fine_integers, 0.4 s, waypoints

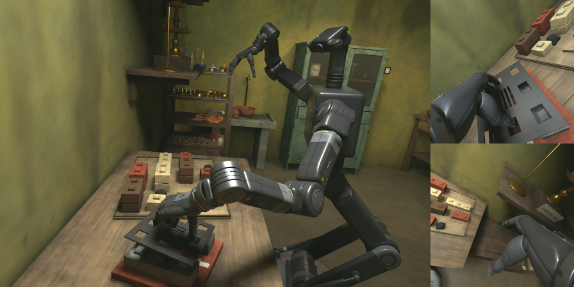R 406 -162 1240, 0 0 -100, 100 0 0, 96, tips 15 -12 123, 21 106 124, 4 106 125, -13 107 122, -28 104 102. L 434 651 894, 14 -7 -99, -99 8 -14, 59, tips 14 3 125, 14 -96 125, 6 -45 63, -10 -43 56, -22 -42 51. Base. Camera 232 1209 1324, 19 -93 -31, -97 -22 8
40611,-16201,124034,22220,22206,-33,9600,1495,-1202,12307,2111,10564,12424,395,10632,12533,-1255,10667,12163,-2815,10435,10223,43365,65145,89429,-20819,22670,-2240,5875,1363,330,12454,1376,-9618,12506,631,-4471,6254,-985,-4320,5574,-2213,-4231,5055,0,0,0

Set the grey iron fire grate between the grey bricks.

40611,-16221,124031,22222,22212,-21,9600,1492,-1200,12307,2113,10562,12425,393,10631,12533,-1256,10666,12164,-2816,10434,10224,43339,65086,87981,-20919,22913,-2713,4330,1497,-4060,12168,1754,-5143,12120,629,-4473,6245,-993,-4338,5554,-2180,-4232,5051,1,-3,3
